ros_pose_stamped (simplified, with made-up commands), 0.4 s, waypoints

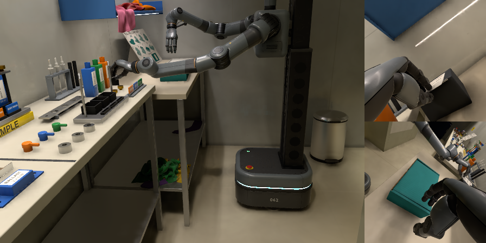R 631 -158 950, -1 -6 -100, -1 100 -6, 52, tips 17 12 123, 27 81 125, 6 81 124, -16 81 121. L 861 333 884, 72 -12 -68, -67 12 -73, 5, tips 17 -32 124, 24 -52 125, 6 -55 126, -13 -51 122. Base. Camera 223 1885 1187, 17 -93 -33, -98 -16 -5
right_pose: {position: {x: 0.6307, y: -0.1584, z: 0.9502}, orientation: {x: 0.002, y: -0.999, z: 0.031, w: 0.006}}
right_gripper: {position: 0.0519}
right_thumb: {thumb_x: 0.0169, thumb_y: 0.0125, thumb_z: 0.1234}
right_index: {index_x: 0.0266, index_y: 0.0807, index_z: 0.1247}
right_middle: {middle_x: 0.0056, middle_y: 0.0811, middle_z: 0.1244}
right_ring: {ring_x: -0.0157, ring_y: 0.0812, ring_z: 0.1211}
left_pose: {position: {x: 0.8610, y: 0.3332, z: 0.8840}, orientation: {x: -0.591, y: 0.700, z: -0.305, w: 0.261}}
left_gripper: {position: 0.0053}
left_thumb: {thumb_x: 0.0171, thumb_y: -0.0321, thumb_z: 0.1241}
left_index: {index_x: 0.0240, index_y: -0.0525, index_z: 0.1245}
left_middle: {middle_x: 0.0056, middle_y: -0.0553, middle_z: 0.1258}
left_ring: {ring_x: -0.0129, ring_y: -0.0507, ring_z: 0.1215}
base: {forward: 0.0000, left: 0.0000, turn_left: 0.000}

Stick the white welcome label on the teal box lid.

right_pose: {position: {x: 0.6313, y: -0.1582, z: 0.9498}, orientation: {x: 0.002, y: -0.999, z: 0.031, w: 0.006}}
right_gripper: {position: 0.0521}
right_thumb: {thumb_x: 0.0167, thumb_y: 0.0126, thumb_z: 0.1234}
right_index: {index_x: 0.0267, index_y: 0.0806, index_z: 0.1247}
right_middle: {middle_x: 0.0056, middle_y: 0.0813, middle_z: 0.1244}
right_ring: {ring_x: -0.0158, ring_y: 0.0812, ring_z: 0.1212}
left_pose: {position: {x: 0.8644, y: 0.3326, z: 0.9125}, orientation: {x: -0.592, y: 0.701, z: -0.301, w: 0.259}}
left_gripper: {position: 0.0000}
left_thumb: {thumb_x: 0.0179, thumb_y: -0.0416, thumb_z: 0.1217}
left_index: {index_x: 0.0239, index_y: -0.0463, index_z: 0.1236}
left_middle: {middle_x: 0.0056, middle_y: -0.0503, middle_z: 0.1238}
left_ring: {ring_x: -0.0128, ring_y: -0.0458, ring_z: 0.1199}
